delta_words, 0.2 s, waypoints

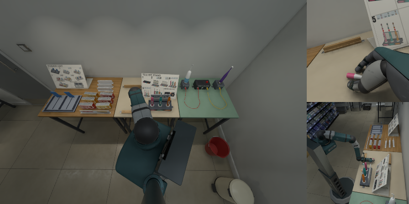R -238 1042 666, -71 58 40, 50 0 87, 17, tips 15 25 124, 15 69 125, 6 43 74. Base. Head -64 57. Camera 1055, 0 84 54, 100 0 0

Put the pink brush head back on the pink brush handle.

R down 3 tipaway 0 close 1t500500500i499500500m500500500 B500500500
